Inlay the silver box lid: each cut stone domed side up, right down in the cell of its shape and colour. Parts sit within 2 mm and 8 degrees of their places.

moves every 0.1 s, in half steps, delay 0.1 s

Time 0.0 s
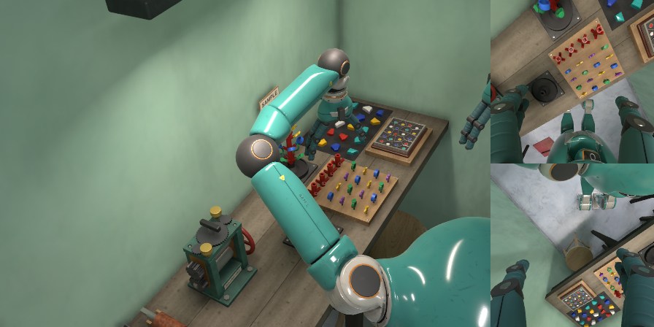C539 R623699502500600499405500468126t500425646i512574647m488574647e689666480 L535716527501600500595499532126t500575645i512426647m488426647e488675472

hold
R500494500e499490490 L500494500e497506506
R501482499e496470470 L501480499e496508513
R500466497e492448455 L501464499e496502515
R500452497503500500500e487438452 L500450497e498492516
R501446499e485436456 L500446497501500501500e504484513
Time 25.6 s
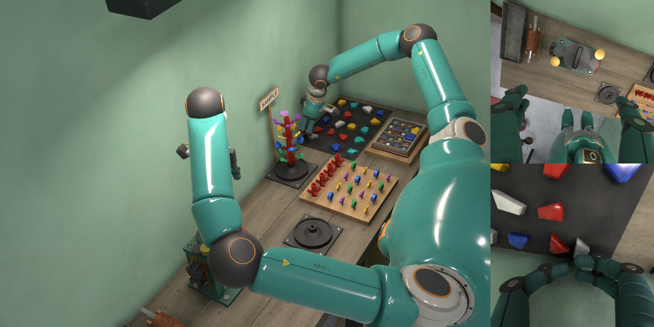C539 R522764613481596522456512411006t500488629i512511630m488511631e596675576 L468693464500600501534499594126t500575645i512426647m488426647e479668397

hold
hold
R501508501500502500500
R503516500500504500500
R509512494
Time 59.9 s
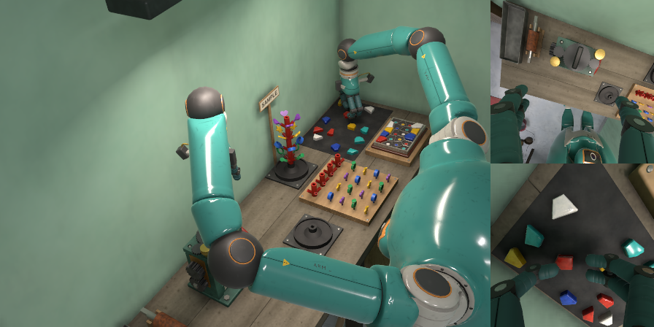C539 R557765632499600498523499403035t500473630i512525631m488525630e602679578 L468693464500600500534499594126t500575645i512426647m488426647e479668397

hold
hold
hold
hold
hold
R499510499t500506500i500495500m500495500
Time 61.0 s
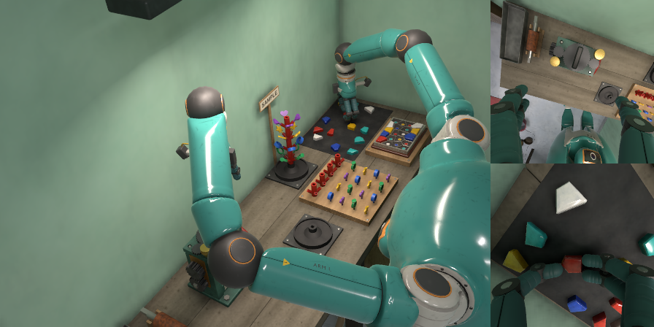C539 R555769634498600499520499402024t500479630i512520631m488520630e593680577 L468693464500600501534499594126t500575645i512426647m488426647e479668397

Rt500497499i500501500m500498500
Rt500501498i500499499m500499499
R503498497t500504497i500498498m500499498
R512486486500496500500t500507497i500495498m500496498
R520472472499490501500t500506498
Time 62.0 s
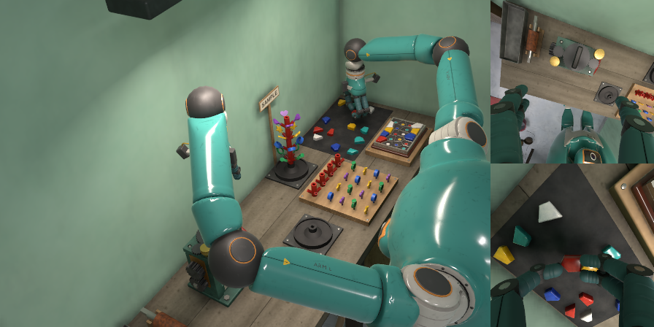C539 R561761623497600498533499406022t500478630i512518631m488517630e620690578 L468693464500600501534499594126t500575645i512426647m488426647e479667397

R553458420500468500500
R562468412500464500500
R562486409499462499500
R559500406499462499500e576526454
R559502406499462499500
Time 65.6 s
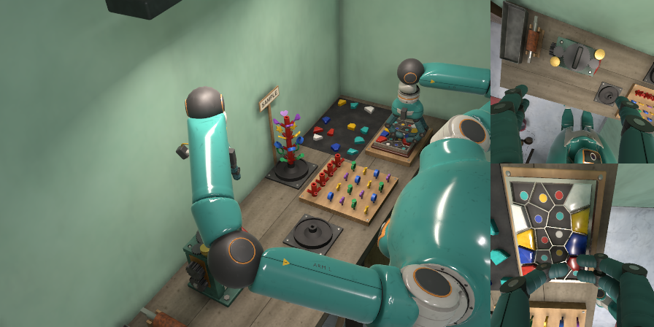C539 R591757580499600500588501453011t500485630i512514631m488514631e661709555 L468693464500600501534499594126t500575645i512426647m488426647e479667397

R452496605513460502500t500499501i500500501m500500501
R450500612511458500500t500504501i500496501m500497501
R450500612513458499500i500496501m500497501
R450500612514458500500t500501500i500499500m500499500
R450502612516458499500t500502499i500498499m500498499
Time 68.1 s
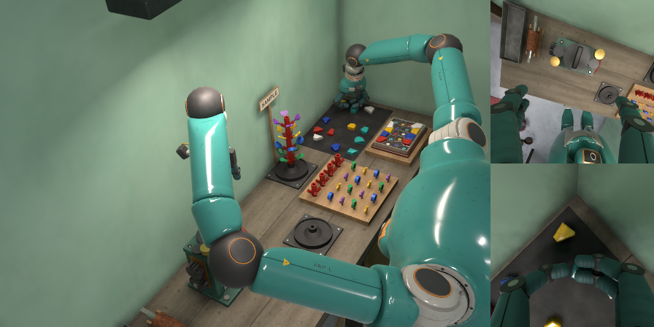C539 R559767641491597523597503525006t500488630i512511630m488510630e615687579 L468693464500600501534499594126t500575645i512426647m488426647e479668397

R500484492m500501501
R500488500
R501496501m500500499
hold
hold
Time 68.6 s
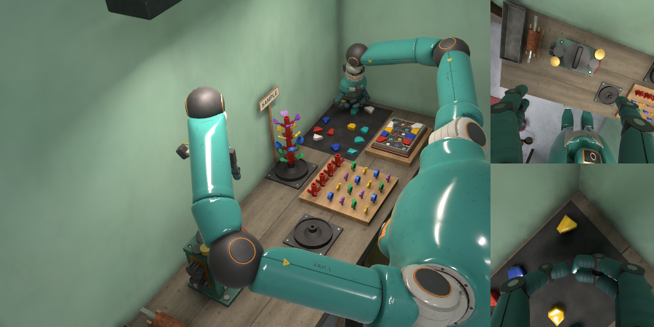C539 R559764639492597523597502525006t500488630i512511630m488511631e619690578 L468693464500600501534499594126t500575645i512426647m488426647e479668397

R501490499497512503500t500496500i500504500m500504500
R504480499490528504500t500487500i500512500m500513500
R508484500482548504500
R509494497477566505500
R510506496476570504500i500504500
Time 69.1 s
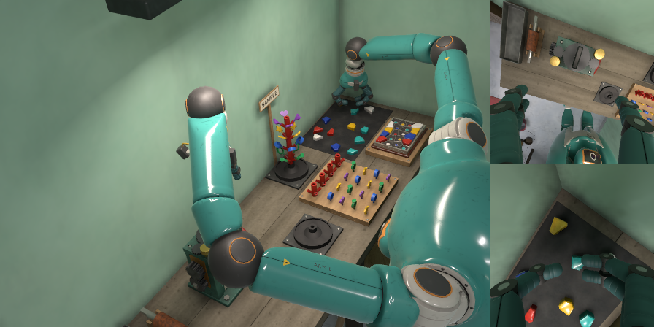C539 R560762638494599515600506498027t500477630i512521630m488522630e617688579 L468693464500600501534499594126t500575645i512426647m488426647e479667397

R511516497476566501500
R508518500482554498500
R503520500487542498500
R501520499492526500500
hold
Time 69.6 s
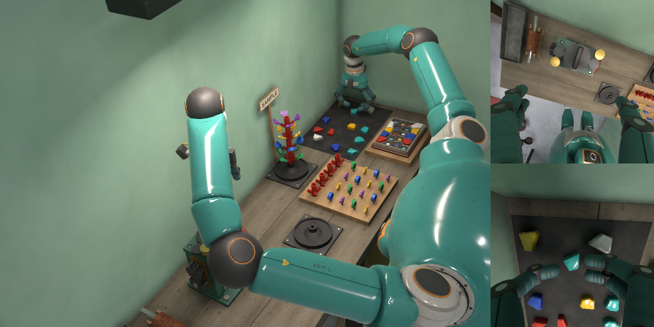C539 R563766638498600499586501448032t500475630i512524630m488524630e597679577 L468693464500600501534499594126t500575645i512426647m488426647e479668397

R499502499499502501500
hold
hold
R501502504
R501504507500498500500
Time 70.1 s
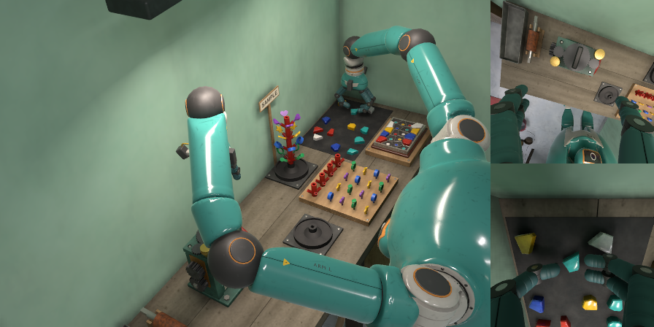C539 R562767638498600498584501446032t500475630i512524630m488524630e595680578 L468693464500600501534499594126t500575645i512426647m488426647e479667397

R500504506
hold
hold
hold
R501508499t500508500i500495500m500495500
R501512499
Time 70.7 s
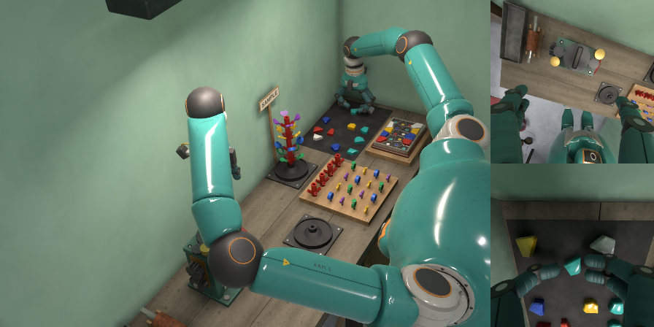C539 R562767639498600498585501447032t500475630i512524630m488524631e594681578 L468693464500600501534499594126t500575645i512426647m488426647e479668397

R500508500i500495500m500495500
Ri500495500m500495500
Rt500496500i500500501m500499500
Rt500498498i500499499m500499499
Rt500501498i500499499m500499499
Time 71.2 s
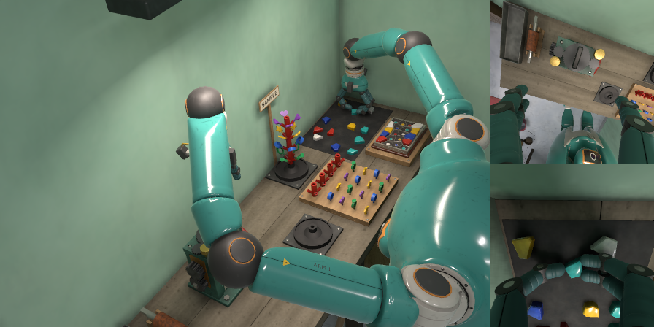C539 R563769639498600498585501447020t500481630i512519631m488518631e593681578 L468693464500600501534499594126t500575645i512426647m488426647e479667397

Rt500504498i500496498m500497499
Rt500504499m500497499
Rt500500501i500500501m500500501
Rt500502500i500499500m500499500
Rt500504499i500497499m500497499
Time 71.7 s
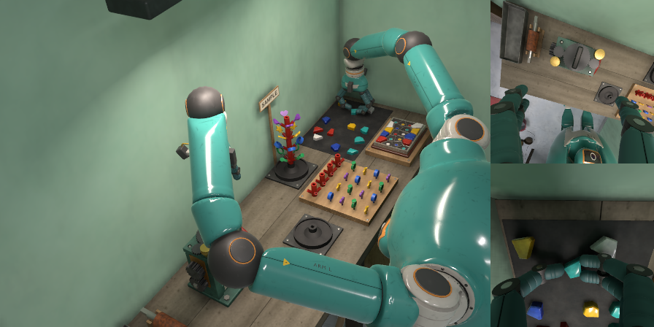C539 R563769639498600498585501447020t500481629i512518630m488518630e593681578 L468693464500600501534499594126t500575645i512426647m488426647e479668397

Rt500505497m500496498
hold
R500500500i500496498
R506492494500502500500
R517478483500508500500t500505498e564490502
R524474473499512499500e605514507
R526478469499514499500e616550507
R527478474500514500500e603560500
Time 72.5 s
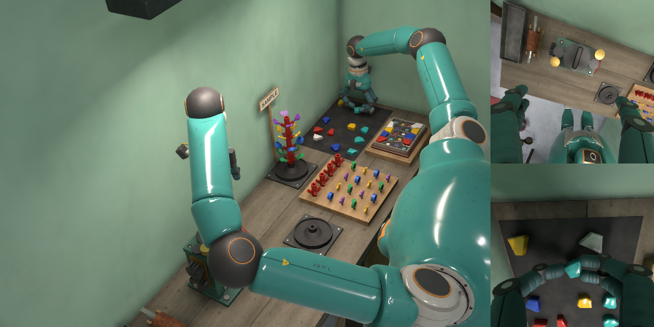C539 R566765635498600498582500443019t500481629i512517630m488517630e606681578 L468693464500600501534499594126t500575645i512426647m488426647e479668397

R529476475501514501500e584552494
R532476472501516499500
R532474467500518500500
R549468450499526499500
R566466433500534500500
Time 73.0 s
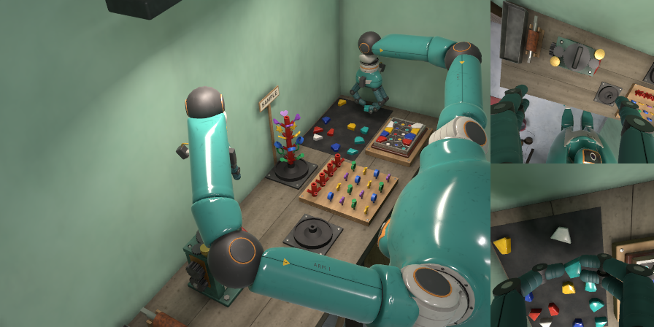C539 R573759627497600498573501432019t500481629i512517630m488517630e628694576 L468693464500600501534499594126t500575645i512426647m488426647e479667397

R573478426500538500500
R569496430500536500500
R549512447497528500500
R530518465497518500500
R514512483
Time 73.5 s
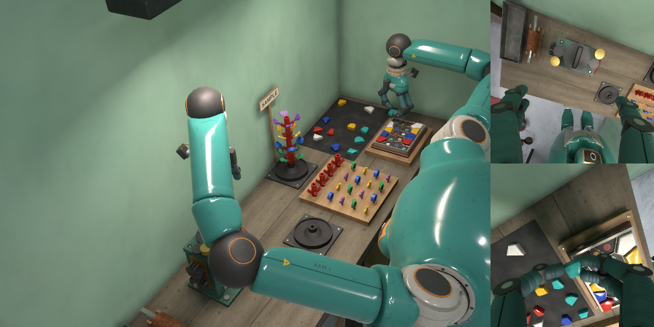C539 R590755610497600499549501413019t500481629i512517630m488517630e651702565 L468693464500600501534499594126t500575645i512426647m488426647e479667397

hold
hold
R499502501
R497508500499498501500
R497514500499496504500
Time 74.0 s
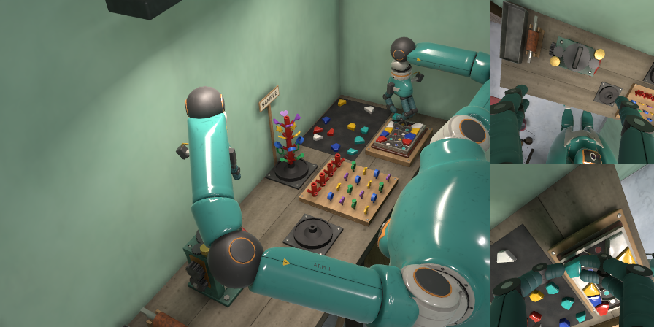C539 R592757608497600499546500411019t500481629i512517630m488517630e653703563 L468693464500600501534499594126t500575645i512426647m488426647e479667397

R500516500t500506497i500496499m500496499
R500516500
hold
R500504500
hold
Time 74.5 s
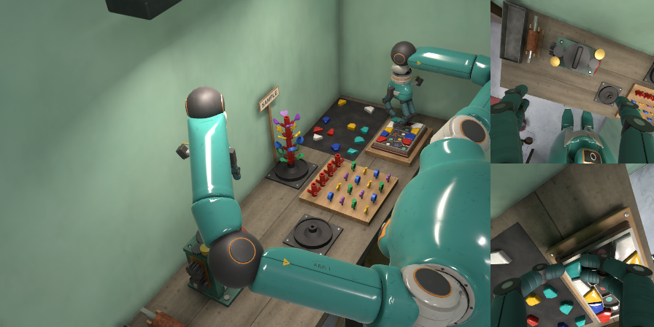C539 R592760608496600498548500412019t500481630i512517631m488517631e653704563 L468693464500600501534499594126t500575645i512426647m488426647e479667397

hold
R500500500t500503498i500498499m500498499
Rt500501500i500499500m500499500
R500498500t500498500i500502500m500502500
Rt500497500i500503500m500503500
Rt500496500i500504500m500504500
hold
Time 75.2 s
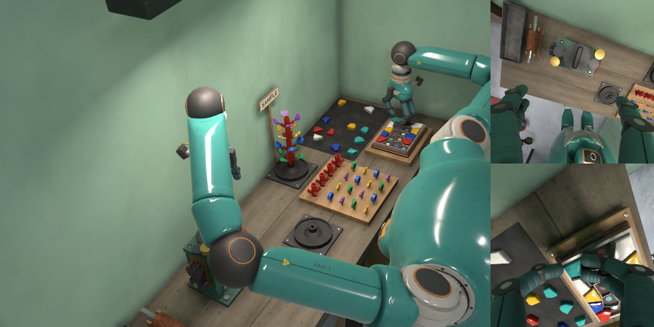C539 R592760608496600498548500412023t500479630i512519631m488519631e653704563 L468693464500600501534499594126t500575645i512426647m488426647e479667397

Rt500497500i500503500m500503500
R496490499t500497500i500504500m500504500
R487478496t500497500i500503500
R458476485500498500500
R425480475500496500500
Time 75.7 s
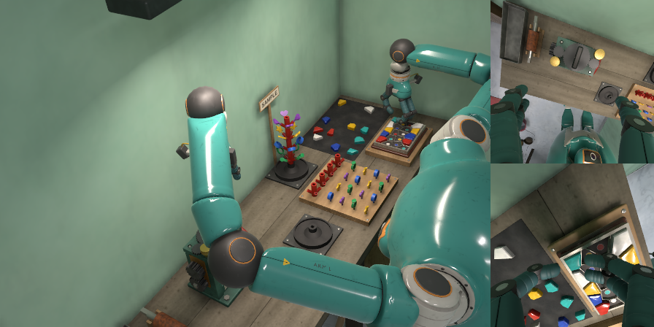C539 R590757607495600498548500412032t500475630i512524631m488524631e653703563 L468693464500600501534499594126t500575645i512426647m488426647e479667397

R400488466501492499500
R389498463500492497500
R385512462500492497500e416458543
R385524462500494500500e408448537
R386538460500494500500
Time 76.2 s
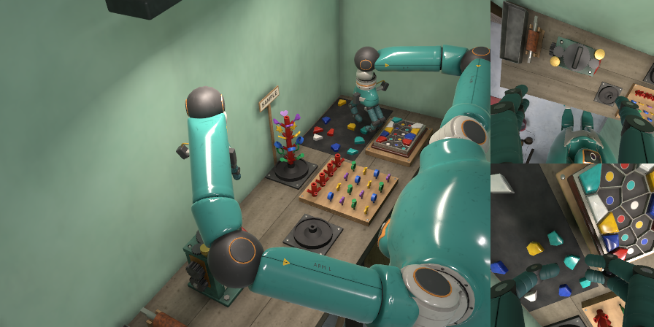C539 R562757597498600498554500416033t500474630i512524631m488525631e636696573 L468693464500600500534500594126t500575645i512426647m488426647e479667397

R393546462500494500500
R418540473500494500500
R448528484
R475516491
hold
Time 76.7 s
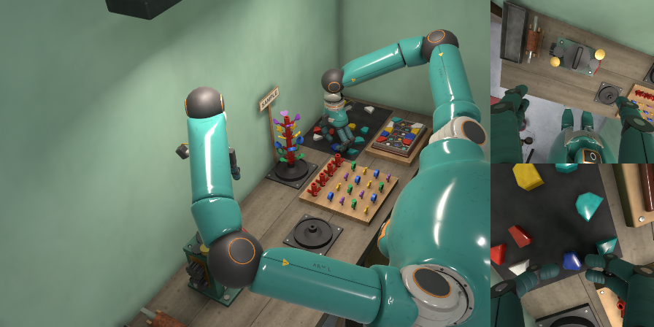C539 R540766590500600498557499418033t500474630i512524631m488525631e611683578 L468693464500600501534499594126t500575645i512426647m488426647e479668397

hold
hold
R500508500t500506500i500496500m500495500
R500516500t500507500i500495500
R500512500i500495500m500495500
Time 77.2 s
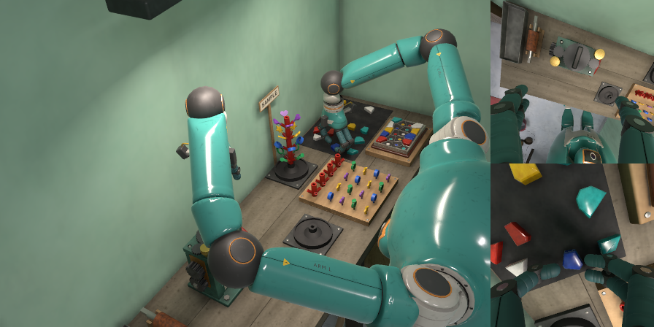C539 R540767590499600498557499418029t500477630i512523631m488523631e609682578 L468693464500600501534499594126t500575645i512426647m488426647e479668397

Ri500495500m500495500
Ri500495500m500495500
Rt500497500i500499500m500495500
Rt500499499i500499499m500499499
Rt500502498i500498498m500499498
hold
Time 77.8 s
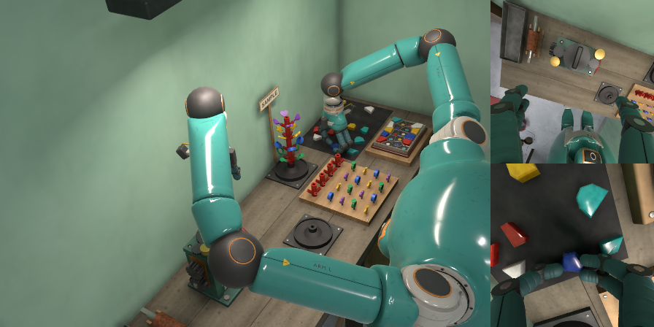C539 R540768590499600498557499418021t500479630i512518631m488517631e609682578 L468693464500600501534499594126t500575645i512426647m488426647e479668397

Rt500501499
Rt500502499m500498499
hold
R503498500i500498499
R516486496500508500500t500504499i500497499m500497499
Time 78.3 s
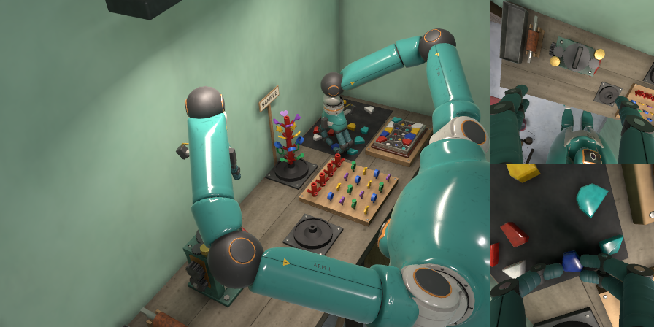C539 R540768590499600498557499418021t500479629i512518630m488517630e609682578 L468693464500600501534499594126t500575645i512426647m488426647e479668397

R537470489500518500500
R570454480500530500500i500496499
R595444472500542500500t500504498m500496499e619564479
R609446469500550500500t500505498
R612454469499552499500t500505497i500495498
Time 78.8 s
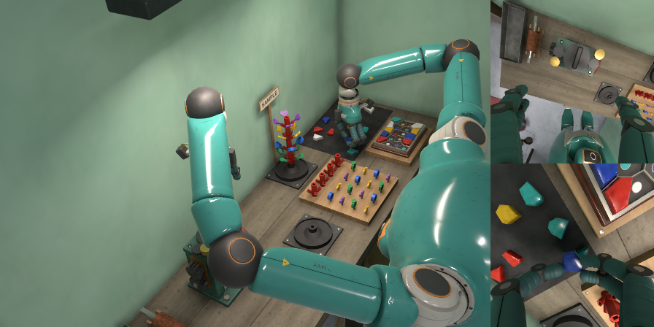C539 R554759585498600498538499408021t500479630i512518631m488517630e628692576 L468693464500600501534499594126t500575645i512426647m488426647e479668397

R612476469499552499500
R605496470500548497500
R581512477500538497500
R551518484499524499500e543510464
R524512490499512499500
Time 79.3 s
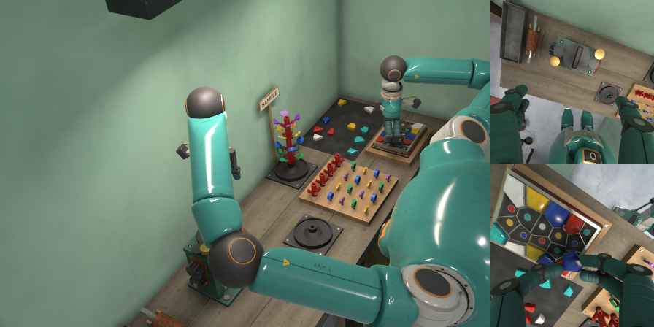C539 R581755578498600499495499400021t500480629i512518631m488517631e655705562 L468693464500600501534499594126t500575645i512426647m488426647e479668397

hold
R500502500
hold
hold
R500508500499498499500
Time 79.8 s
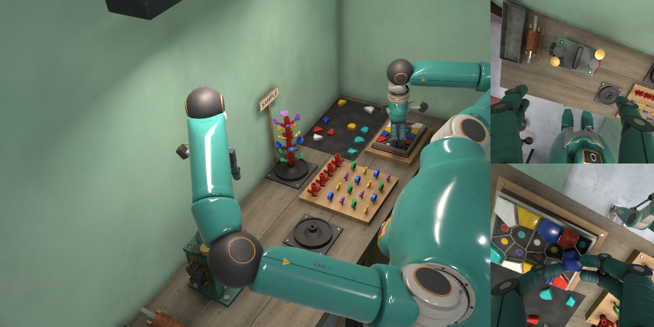C539 R584756577499600499490499401021t500480629i512518631m488517631e657705560 L468693464500600501534499594126t500575645i512426647m488426647e479667397

R499516501
R499518501
R500518500
hold
hold
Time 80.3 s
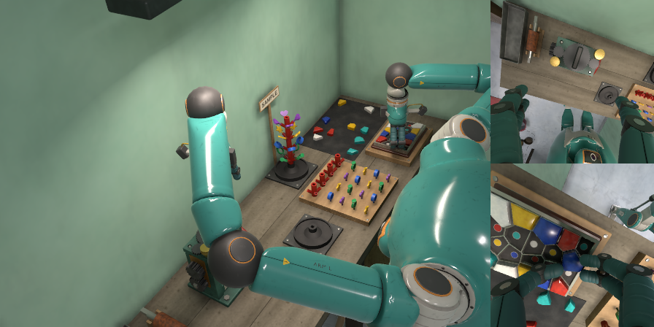C539 R584760577499600498491498400021t500480629i512518631m488517631e657706560 L468693464500600501534499594126t500575645i512426647m488426647e479667397

hold
Rt500503499i500497499m500498499
R500498500t500499500i500499500m500499500
Rt500498500i500502500m500502500
Rt500497500i500503500m500503500
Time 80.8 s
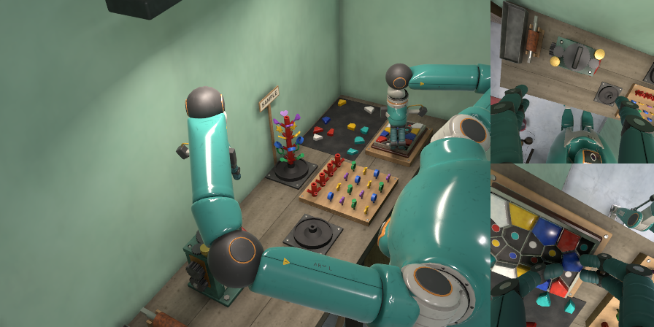C539 R584760577499600498491498400021t500479629i512517631m488517631e657706560 L468693464500600501534499594126t500575645i512426647m488426647e479667397

Rt500496500i500506500m500506500
Rt500498500
Ri500503500
hold
R500496508500504500500
R497484525500514500500
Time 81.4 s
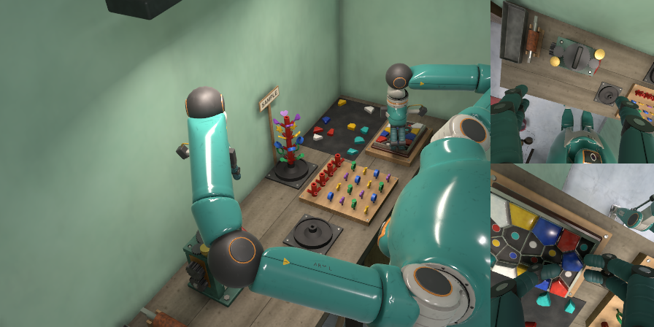C539 R584760577499600498491498400030t500476629i512523631m488523631e657706560 L468693464500600501534499594126t500575645i512426647m488426647e479667397

R492476552503528500500
R489478583504544499500
R486484606504556499500
R486494614504560499500
R487504616506560500500
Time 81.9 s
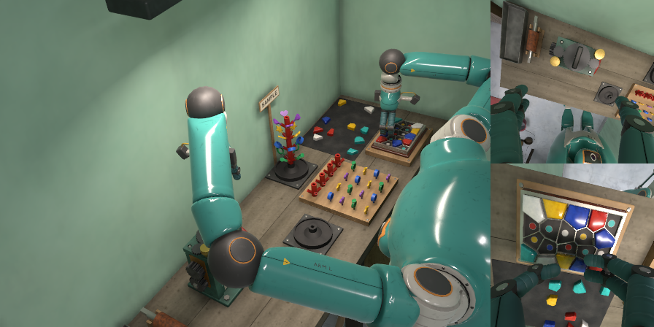C539 R582755594500600500460500408030t500476629i512523631m488523631e651703565 L468693464500600501534499594126t500575645i512426647m488426647e479667397

R486516617506560500500
R484530616507560499500e433474534
R484546613507560499500e422468534
R487548599507554502500
R490536573507538502500
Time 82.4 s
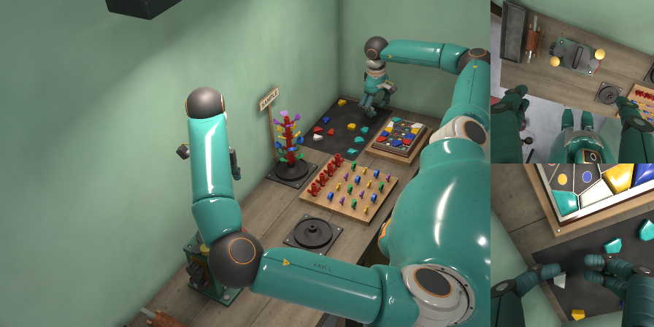C539 R578762625502600502417503444030t500476629i512523631m488523631e633697575 L468693464500600500534500594126t500575645i512426647m488426647e479668397

R497524545506522500500
R500510520
R499504504501502501500
R500502500
hold
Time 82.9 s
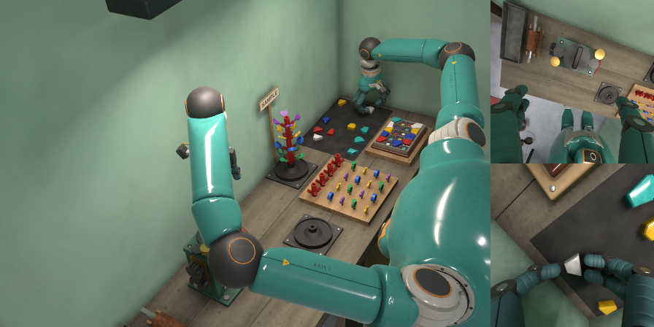C539 R576767636502600505408504462030t500476629i512523631m488523631e623693578 L468693464500600501534499594126t500575645i512426647m488426647e479668397

hold
R499510499t500505500i500496500m500496500
R500516500t500506500i500495500m500495500
R500512500i500495500m500495500
Rt500503500i500495500m500495500
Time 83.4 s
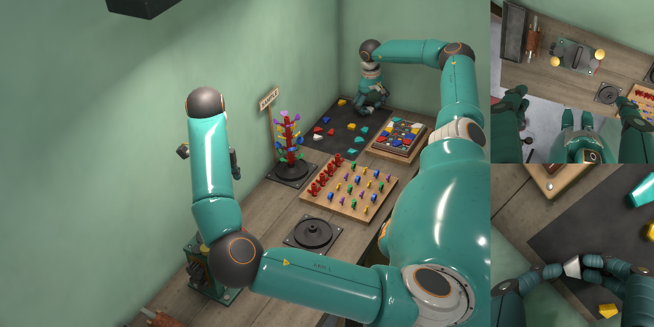C539 R576769636502600505408504462024t500479629i512521631m488520631e623694578 L468693464500600501534499594126t500575645i512426647m488426647e479668397

R499498499t500502500i500495500m500495500
Rt500497500i500495500m500500499
Ri500498500
Rt500502498i500499499m500498499
Rt500505498i500498498m500495499
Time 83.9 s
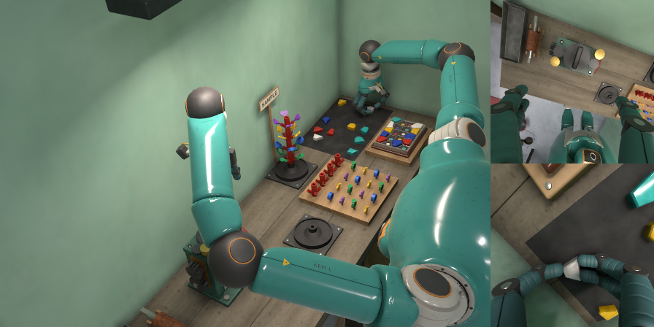C539 R576769636502600505408504462020t500479630i512514631m488517630e623694578 L468693464500600501534499594126t500575645i512426647m488426647e479668397

Rt500504500i500496500m500497501
Rt500502500i500499500m500499500
Rt500504498i500498499m500498499
Rt500506497i500497498m500497498
Ri500496498
R501500499t500507497i500495498m500495498
R503488492
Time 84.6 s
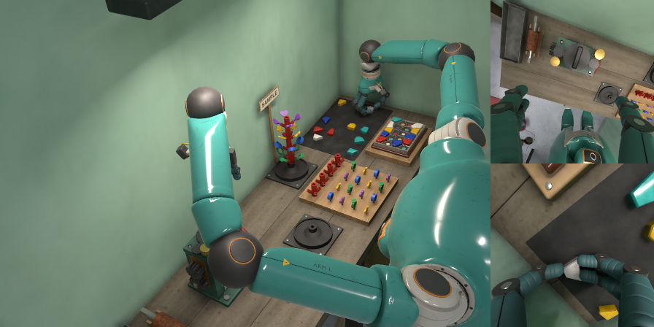C539 R576769636502600505408504462018t500480630i512514631m488517631e623694578 L468693464500600501534499594126t500575645i512426647m488426647e479668397

R505472482497496500500
R510456465496482499500
R516444454494464500500
R519444448494436500500
R518452447493410498500
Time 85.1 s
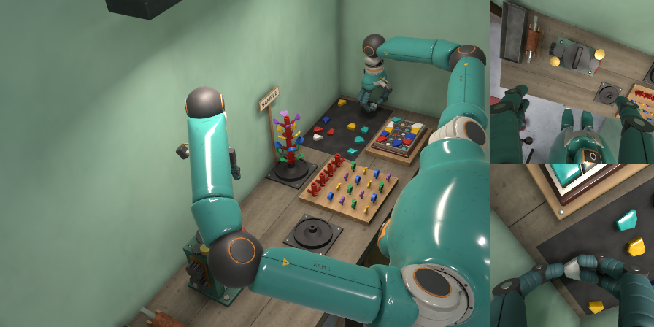C539 R578760629501600503414503449018t500481630i512514631m488517631e631696576 L468693464500600501534499594126t500575645i512426647m488426647e479668397

R516472448493396498500
R516492448492392500500
R518500447492390500500
R518500447493392501500
R516500445493392504500
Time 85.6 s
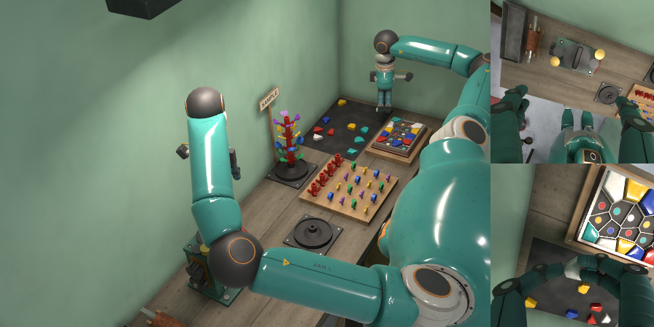C539 R583753615500600499490499400018t500481630i512514631m488517631e643700570 L468693464500600501534499594126t500575645i512426647m488426647e479668397

R516500445493390504500
R518500447494392506500
R518500447494392506500
R518502447496390507500
R515502449496392507500e533488474
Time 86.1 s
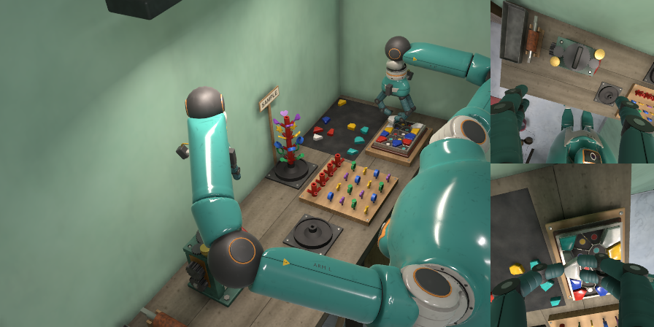C539 R588753600498600494580498440018t500481630i512514631m488517631e652705564 L468693464500600501534499594126t500575645i512426647m488426647e479668397

R512504461497392508500e523480481
R509504475498392507500e511496489
R503510489500394508500e506510494
R500514497500398508500
R500510500500422506500
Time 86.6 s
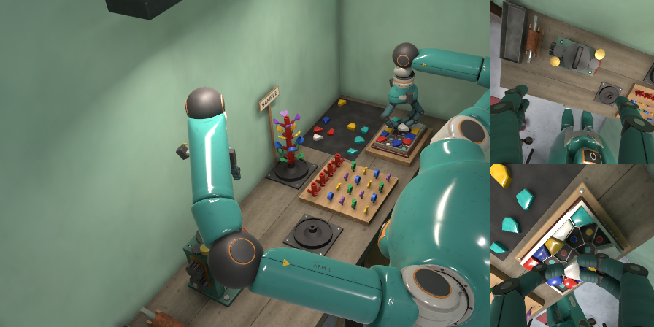C539 R591755591497600491594506535018t500481630i512514631m488517631e657705559 L468693464500600500534499594126t500575645i512426647m488426647e479668397

R500508500500450503500
R500504500500474503500
hold
hold
hold
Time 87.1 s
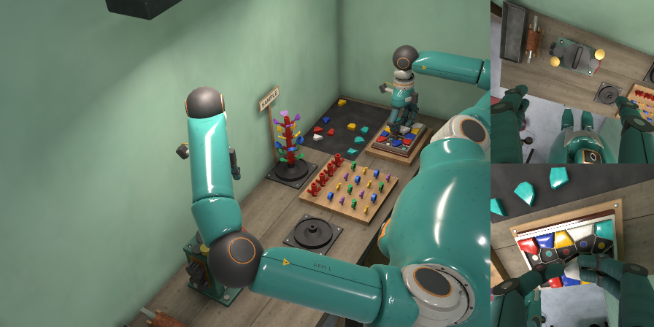C539 R591757591497600491570509570018t500481630i512514631m488517631e658706559 L468693464500600501534499594126t500575645i512426647m488426647e479667397

R500508500501502499500
R499516499501504499500
R500516500500504500500
R500514500
R500510500
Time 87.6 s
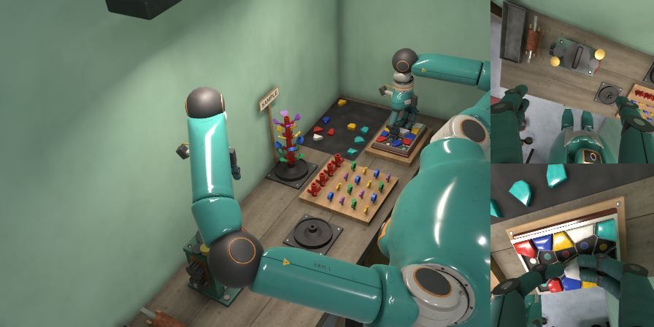C539 R591759590497600491572508569018t500481630i512514631m488517631e658707559 L468693464500600501534499594126t500575645i512426647m488426647e479667397

hold
hold
R500500500t500505497i500497499m500496498
R500498500t500502499i500499500m500499499
Rt500499500i500501500m500501500
Rt500497500i500502500m500502500
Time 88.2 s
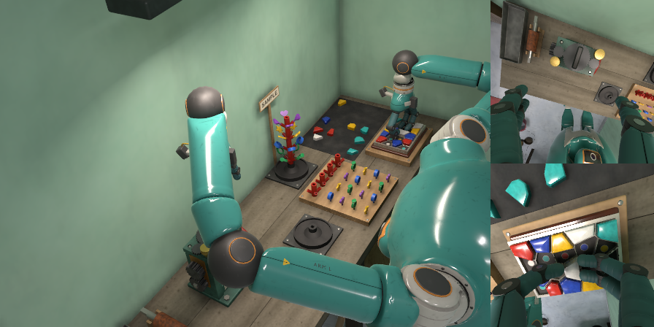C539 R591760590497600491572508569018t500481630i512515631m488517631e658707559 L468693464500600501534499594126t500575645i512426647m488426647e479667397

Rt500496500i500504500m500504500
Ri500506500m500504500
Rt500499500
hold
R493494498500496500500
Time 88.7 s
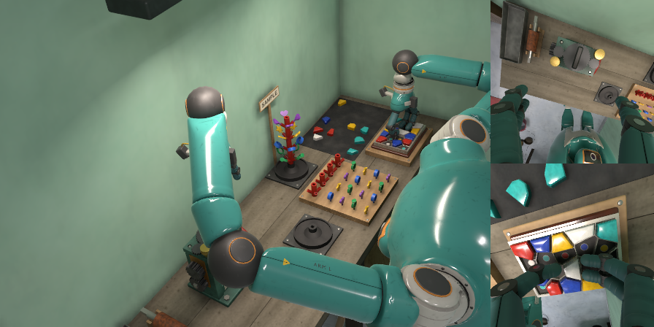C539 R591760590497600491572508569026t500477630i512520631m488521631e658707559 L468693464500600501534499594126t500575645i512426647m488426647e479667397

R479484495503486500500
R455476491504468501500m500499500
R428478486504450501500
R410490482504436501500
R403510480506432503500t500501500
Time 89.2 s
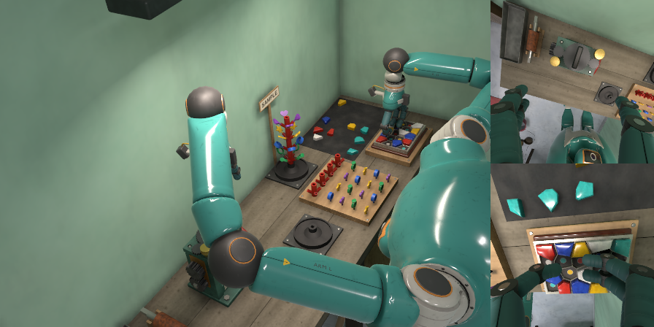C539 R582756589498600493555507583027t500477630i512521631m488521631e652705564 L468693464500600501534499594126t500575645i512426647m488426647e479667397

R401528479506432503500
R404542479504432501500
R415546482504440501500
R441538488504456501500
R466524494501476501500
